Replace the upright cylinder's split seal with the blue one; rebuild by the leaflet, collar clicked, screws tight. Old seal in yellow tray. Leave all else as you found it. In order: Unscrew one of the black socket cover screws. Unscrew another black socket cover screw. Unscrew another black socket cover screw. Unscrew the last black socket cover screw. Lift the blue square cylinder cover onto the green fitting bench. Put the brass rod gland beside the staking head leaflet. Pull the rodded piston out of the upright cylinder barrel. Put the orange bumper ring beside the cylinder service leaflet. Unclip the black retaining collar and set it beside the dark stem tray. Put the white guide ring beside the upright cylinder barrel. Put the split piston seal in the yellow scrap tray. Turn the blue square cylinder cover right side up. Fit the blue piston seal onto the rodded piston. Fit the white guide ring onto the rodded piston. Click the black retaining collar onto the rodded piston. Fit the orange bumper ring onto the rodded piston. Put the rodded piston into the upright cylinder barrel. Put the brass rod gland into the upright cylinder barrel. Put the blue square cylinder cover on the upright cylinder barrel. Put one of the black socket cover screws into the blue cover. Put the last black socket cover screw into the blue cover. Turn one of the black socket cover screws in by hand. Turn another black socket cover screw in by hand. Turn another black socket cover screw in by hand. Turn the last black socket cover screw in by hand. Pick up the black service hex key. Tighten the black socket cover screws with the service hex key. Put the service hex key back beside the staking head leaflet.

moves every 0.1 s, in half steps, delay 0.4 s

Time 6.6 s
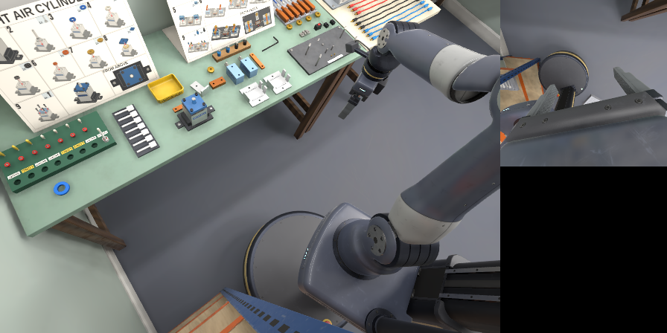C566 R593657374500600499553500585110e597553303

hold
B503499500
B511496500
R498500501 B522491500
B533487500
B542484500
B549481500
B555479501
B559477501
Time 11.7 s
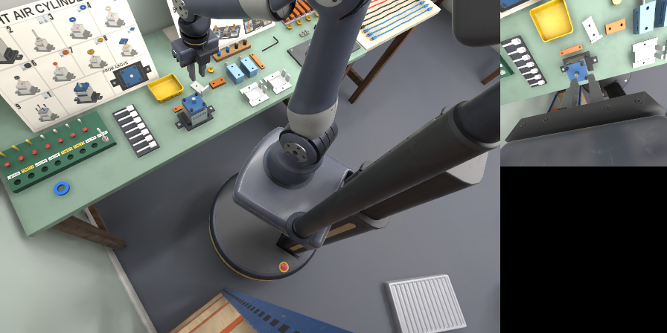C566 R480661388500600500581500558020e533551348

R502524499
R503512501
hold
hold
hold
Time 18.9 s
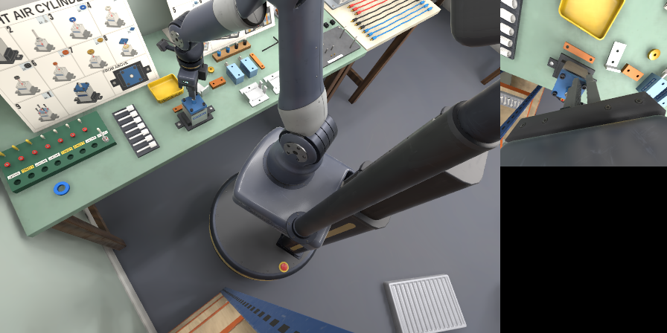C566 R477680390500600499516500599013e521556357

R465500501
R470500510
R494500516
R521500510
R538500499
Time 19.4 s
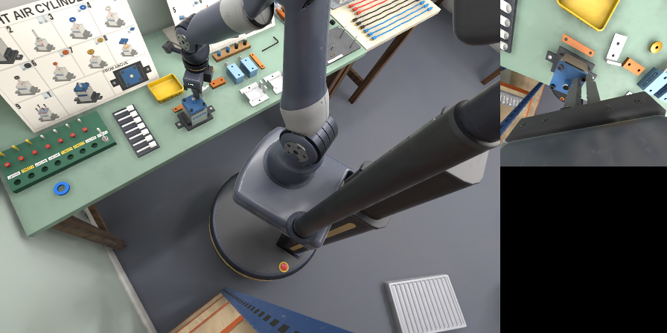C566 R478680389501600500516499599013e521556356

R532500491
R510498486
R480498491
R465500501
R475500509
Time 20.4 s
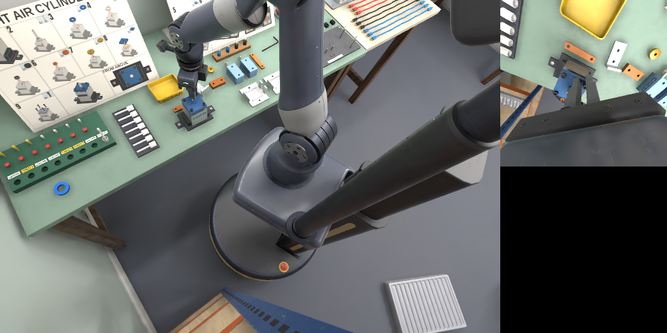C566 R476680390500600500516500599013e521556357

R480500491
R465498501
R476498511
R498500516
R523500509
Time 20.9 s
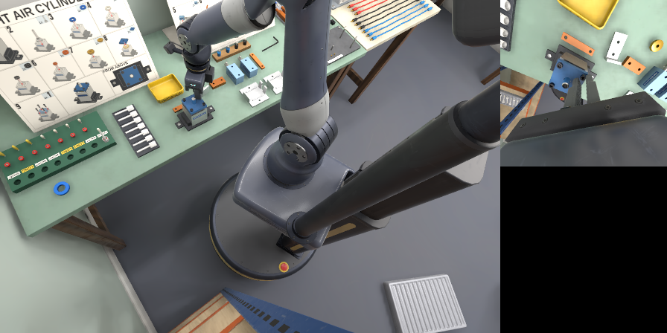C566 R479680388500600500516500599013e522555356

R536500500
R527498497
R509492496
R498480497502504499500
R495468496500512500505
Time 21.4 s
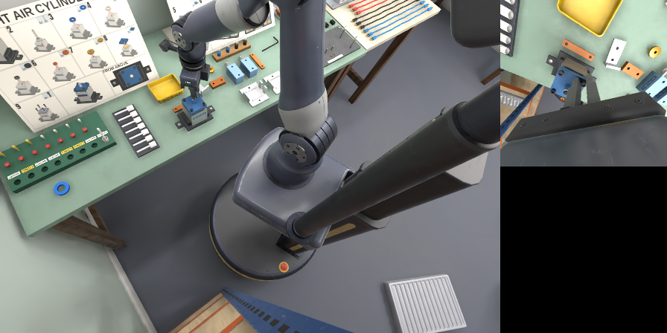C566 R480680389500600499516501599013e522556357

R485452491500532500500
R476444485500552500500
R465462480500570500500
R465488480500574500500
R476500489500548500500
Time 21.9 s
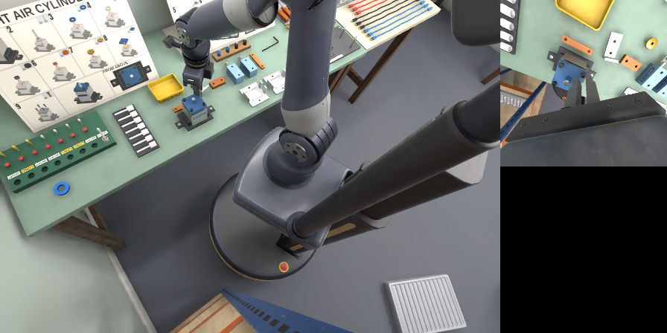C566 R479673388500600500528500596017e526553353

R492502495498518501500
hold
hold
hold
hold
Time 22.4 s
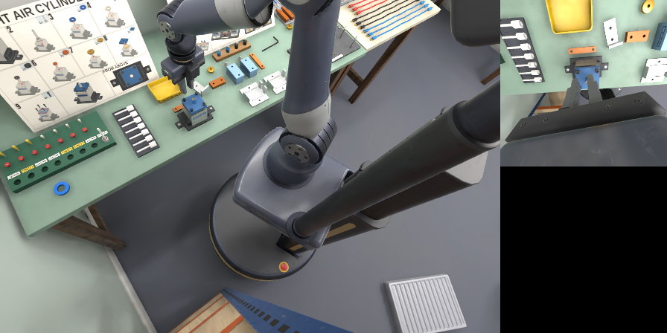C566 R472669384501600500568500573017e526553351

R503498501
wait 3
R492528495500520500500
R482554490500538500500
R485554491500530500500
R495538496
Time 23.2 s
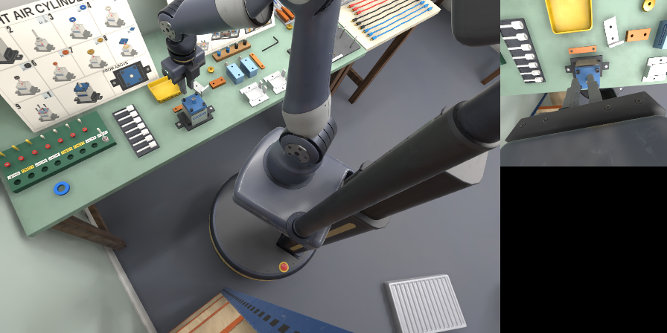C566 R473669384500600500568500573017e526553351

R502520499
hold
hold
R501498502
hold
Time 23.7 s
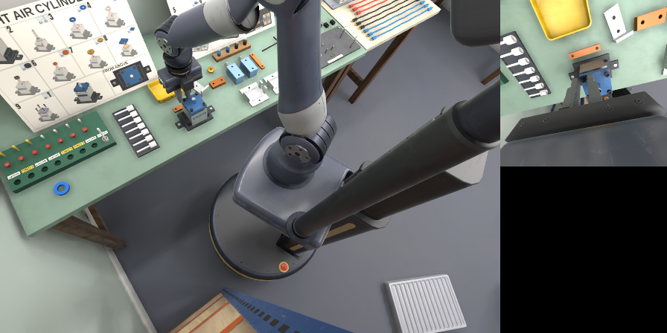C566 R470680383501600500581500559017e517557354

R501498502500502500500
R502498499500502500483
hold
hold
R503500501
R503500501500476500500
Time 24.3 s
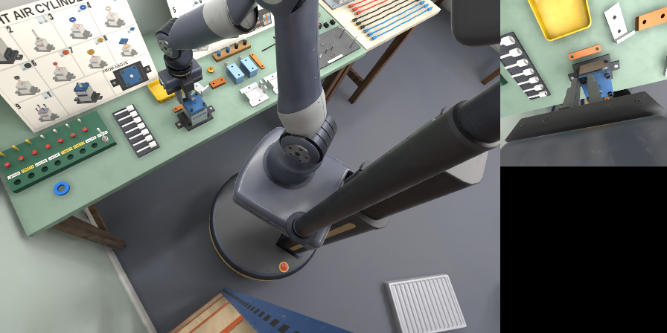C566 R470680383500600500581500558011e518557354

R503500501500434500500
R503500501500404500500
R503500501500398500500
R503500501500420500510
R503500501500460500504
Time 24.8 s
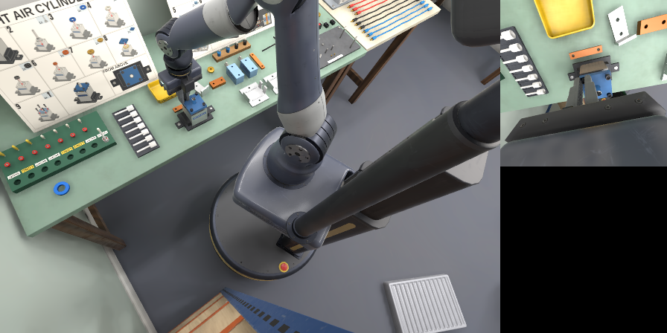C566 R470680383500600500566500575008e518557354

hold
hold
R494500499
R483500496
R483498499501502502500
